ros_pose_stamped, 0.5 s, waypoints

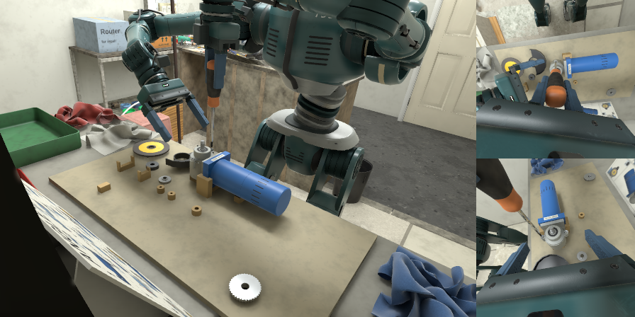R 395 -107 136, -1 77 -64, 100 1 0, 110. L 353 -61 252, 0 0 -100, 34 94 0, 29. Base. Camera 875 405 438, -71 -52 -47, -62 78 7
right_pose: {position: {x: 0.3947, y: -0.1070, z: 0.1359}, orientation: {x: -0.636, y: -0.645, z: -0.298, w: 0.301}}
right_gripper: {position: 0.1097}
left_pose: {position: {x: 0.3530, y: -0.0615, z: 0.2519}, orientation: {x: 0.174, y: 0.985, z: 0.001, w: 0.001}}
left_gripper: {position: 0.0289}
base: {forward: 0.0000, left: 0.0000, turn_left: 0.000}

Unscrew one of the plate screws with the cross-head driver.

left_pose: {position: {x: 0.3544, y: -0.0616, z: 0.2440}, orientation: {x: -0.017, y: 1.000, z: 0.002, w: -0.001}}
left_gripper: {position: 0.0000}
base: {forward: 0.0000, left: -0.0002, turn_left: 0.000}
